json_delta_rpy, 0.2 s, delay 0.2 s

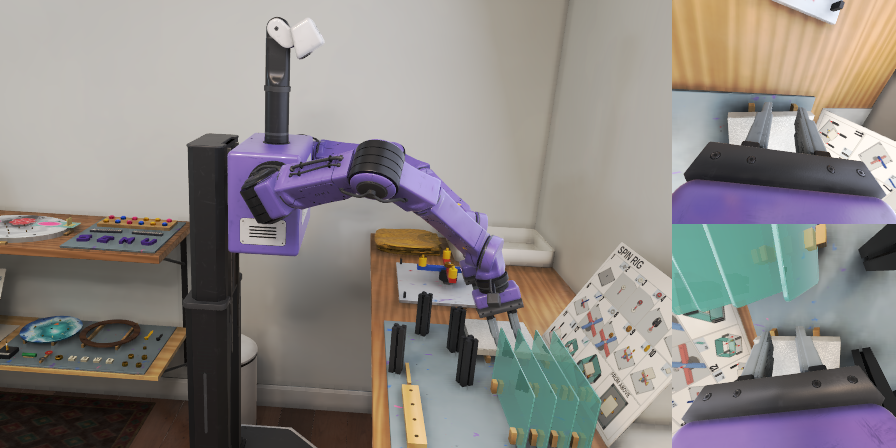R 608 -286 76, 34 -7 -94, -94 0 -34, 33. L 610 -95 77, 34 1 -94, 94 -1 34, 33. Base. Camera 255 -1446 666, -3 96 -29, 100 4 5

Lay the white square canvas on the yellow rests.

{"right": {"position": {"x": 0.3, "y": 0.0, "z": -16.3}, "rotation": {"roll": 0.0, "pitch": 0.5, "yaw": 0.0}}, "left": {"position": {"x": 1.1, "y": 0.0, "z": -16.6}}}
